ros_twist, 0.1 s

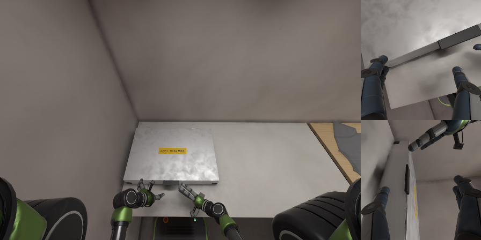R 275 -5 132, 53 84 7, -4 -5 100, 126, tips 0 -75 145, 12 74 146, -12 74 146. L 276 168 143, 51 0 -86, -40 -88 -24, 126, tips 0 76 145, 12 -74 146, -12 -74 146. Base. Head 0 52. Camera 105 0 1004, 62 0 -79, 0 -100 0

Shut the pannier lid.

right_twist: {linear: {x: -0.002, y: -0.003, z: 0.013}, angular: {x: 0.00, y: 0.00, z: 0.00}}
right_gripper: {position: 0.126}
right_thumb: {thumb_x: 0.000, thumb_y: 0.000, thumb_z: 0.000}
right_index: {index_x: 0.000, index_y: 0.000, index_z: 0.000}
right_middle: {middle_x: 0.000, middle_y: 0.000, middle_z: 0.000}
left_twist: {linear: {x: 0.000, y: 0.000, z: 0.000}, angular: {x: 0.00, y: 0.00, z: 0.00}}
left_gripper: {position: 0.126}
left_thumb: {thumb_x: 0.000, thumb_y: 0.000, thumb_z: 0.000}
left_index: {index_x: 0.000, index_y: 0.000, index_z: 0.000}
left_middle: {middle_x: 0.000, middle_y: 0.000, middle_z: 0.000}
cmd_vel: {linear: {x: 0.000, y: 0.000}, angular: {z: 0.00}}
head: {pan: 0.00, tilt: 0.00}
